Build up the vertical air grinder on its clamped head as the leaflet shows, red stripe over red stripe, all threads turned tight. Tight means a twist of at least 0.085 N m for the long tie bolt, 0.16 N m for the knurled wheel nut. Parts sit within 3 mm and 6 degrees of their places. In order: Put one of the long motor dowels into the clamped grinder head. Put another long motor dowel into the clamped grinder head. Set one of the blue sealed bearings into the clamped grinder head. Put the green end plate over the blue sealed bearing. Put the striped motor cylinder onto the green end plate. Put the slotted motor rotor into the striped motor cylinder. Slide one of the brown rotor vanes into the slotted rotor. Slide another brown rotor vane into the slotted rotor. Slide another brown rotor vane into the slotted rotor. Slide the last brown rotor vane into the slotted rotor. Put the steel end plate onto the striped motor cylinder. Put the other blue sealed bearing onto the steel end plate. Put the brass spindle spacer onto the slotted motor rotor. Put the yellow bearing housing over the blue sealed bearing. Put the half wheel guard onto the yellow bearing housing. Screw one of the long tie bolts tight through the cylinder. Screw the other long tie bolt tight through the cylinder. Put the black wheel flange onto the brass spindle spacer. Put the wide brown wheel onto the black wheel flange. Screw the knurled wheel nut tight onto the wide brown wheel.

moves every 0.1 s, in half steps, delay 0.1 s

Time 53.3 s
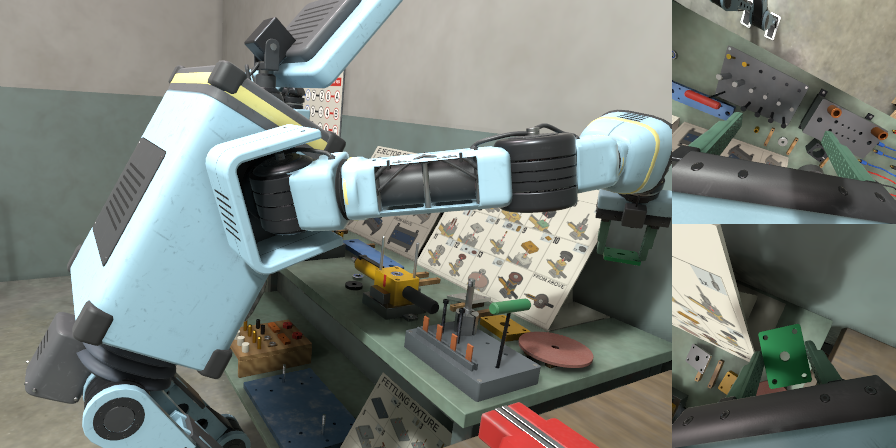C514 R634558473516593534591500458057e564517410 L469540604500600500435500576110e402519621

R408472519499472502500
R399488520499470502500
R396498524499468502500
R394500523499466502500e485498467
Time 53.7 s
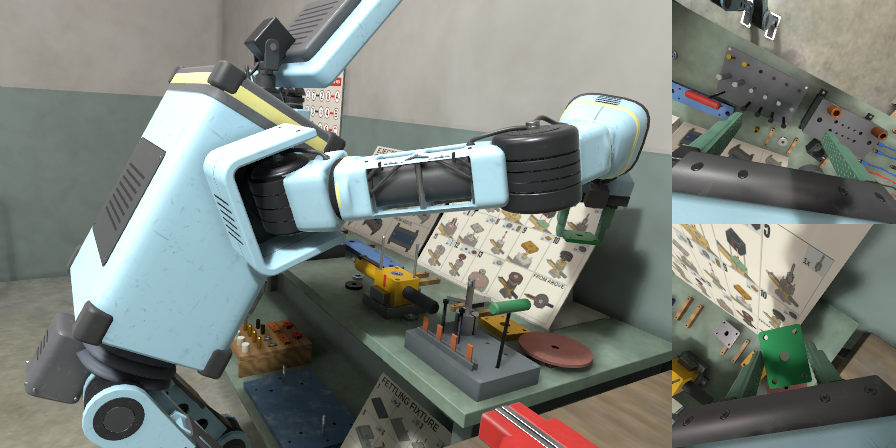C514 R613553477509593536598500478057e560515401 L469540604500600500435500576110e402519621

R392500522501466503500e484496469
R392500522501468503500
R392500522499468502500
R391502524499466502500
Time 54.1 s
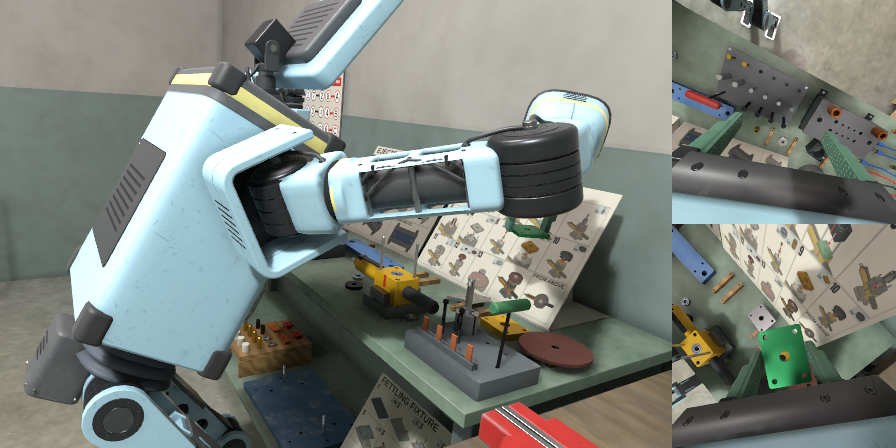C514 R590553482499593537600500502057e557515394 L469539604500600500435500576110e402520621

R394502523500466500500
R394502523500468500500
R392500522501468503500e500488506
R394502521501468503500
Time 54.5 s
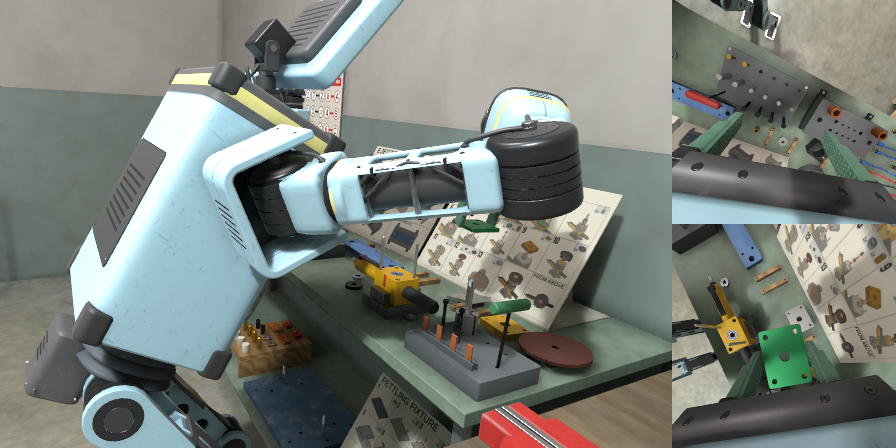C514 R567553487491593536596499527057e557515393 L469539604500600500435500576110e402520621

R408514518499472502500
R427528514499476502500
R456532509
R484532503500496500500
